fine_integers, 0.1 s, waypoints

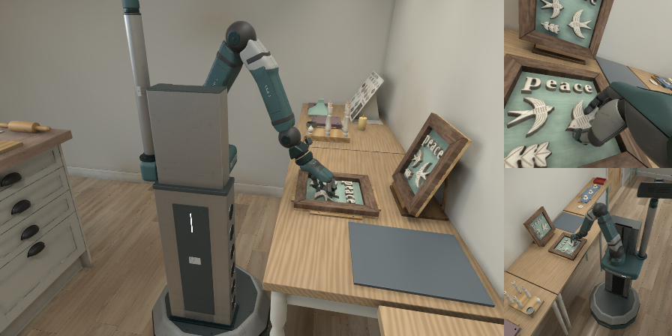R -38 -459 884, 23 -16 -96, -59 -81 0, 23, tips 15 20 124, 15 73 125, 6 43 71. Base. Camera -1044 -384 1432, 89 16 -42, 18 -98 1
-3813,-45927,88359,28772,-9423,4184,2318,1539,1968,12404,1533,7258,12516,609,4314,7097,0,0,0

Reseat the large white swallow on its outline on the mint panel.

-3811,-45954,88305,28818,-9315,4152,3136,1540,1573,12402,1531,7981,12507,610,4325,7459,-62,0,2
